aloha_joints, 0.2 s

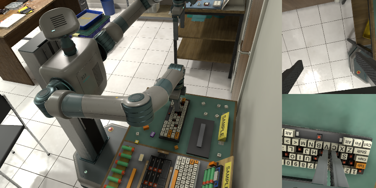R joints 100 2 -105 93 -81 75 -94, 537 104 43, 1 0 -100, -4 100 0, 7. L joints 124 78 -95 109 107 -114 35, 441 505 269, 0 0 -100, 0 -100 0, 128. Torso joints 603. Base. Camera 768 -664 972, -35 62 -70, 92 38 -13
[2.160, 1.358, -1.656, 1.909, 1.864, -1.988, 0.608, 1.00, 1.747, 0.034, -1.836, 1.623, -1.410, 1.304, -1.639, 0.05, 0.603, 0.000, 0.000, 0.000]

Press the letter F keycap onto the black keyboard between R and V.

[2.159, 1.353, -1.657, 1.898, 1.864, -1.990, 0.603, 1.00, 1.726, 0.027, -1.853, 1.614, -1.424, 1.290, -1.639, 0.07, 0.601, 0.000, 0.000, 0.000]
